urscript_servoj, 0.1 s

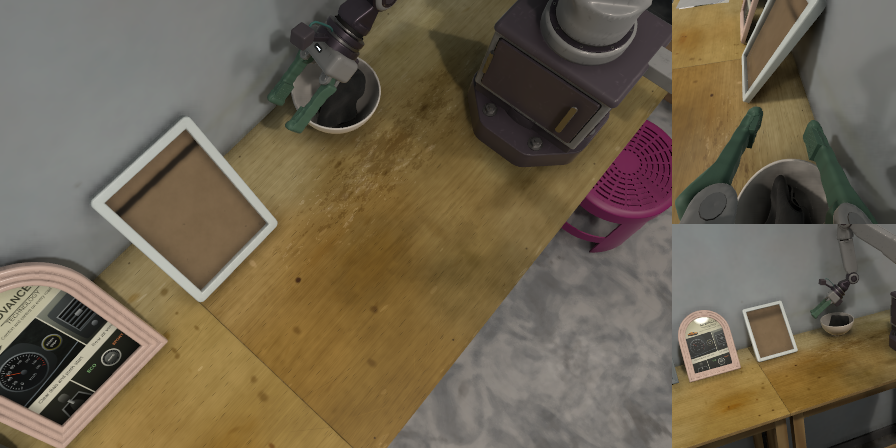R joints 56 56 134 138 60 9, 332 -271 121, 78 -13 -61, -33 -91 -24, 53. Camera 606 74 841, -24 -22 -95, -66 75 0
servoj([0.9819, 0.9743, 2.3474, 2.4059, 1.0444, 0.1495])
rq_move(120)

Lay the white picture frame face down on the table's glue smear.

servoj([0.9653, 1.0618, 2.2761, 2.3949, 1.1820, 0.2453])
rq_move(128)
